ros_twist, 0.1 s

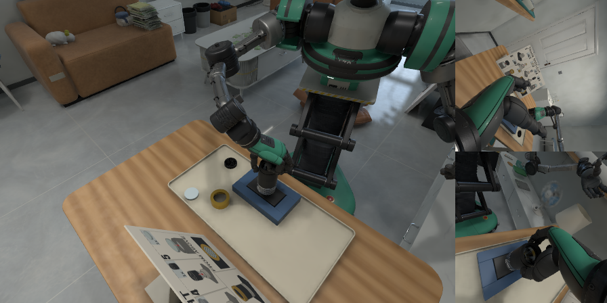R 545 -101 137, 0 1 -100, -41 91 1, 53, tips 15 12 124, 23 82 125, 6 79 125, -10 40 66, -21 39 59. L 495 239 334, 12 -98 17, -95 -6 32, 96, tips 15 12 123, 21 -106 124, 4 -106 125, -13 -107 122, -28 -104 102. Base. Camera 991 10 667, -62 -33 -71, -44 90 -3

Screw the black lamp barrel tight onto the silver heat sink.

right_twist: {linear: {x: 0.002, y: 0.002, z: -0.008}, angular: {x: 0.00, y: 0.00, z: -1.81}}
right_gripper: {position: 0.035}
right_thumb: {thumb_x: 0.004, thumb_y: 0.064, thumb_z: -0.011}
right_index: {index_x: 0.000, index_y: -0.031, index_z: -0.005}
right_middle: {middle_x: 0.000, middle_y: -0.029, middle_z: -0.005}
right_ring: {ring_x: 0.000, ring_y: 0.000, ring_z: -0.010}
right_little: {little_x: 0.004, little_y: -0.001, little_z: -0.015}
left_twist: {linear: {x: 0.000, y: 0.000, z: 0.000}, angular: {x: 0.00, y: 0.00, z: 0.00}}
left_gripper: {position: 0.096}
left_thumb: {thumb_x: 0.000, thumb_y: 0.000, thumb_z: 0.000}
left_index: {index_x: 0.000, index_y: 0.000, index_z: 0.000}
left_middle: {middle_x: 0.000, middle_y: 0.000, middle_z: 0.000}
left_ring: {ring_x: 0.000, ring_y: 0.000, ring_z: 0.000}
left_little: {little_x: 0.000, little_y: 0.000, little_z: 0.000}
cmd_vel: {linear: {x: 0.000, y: 0.000}, angular: {z: 0.00}}
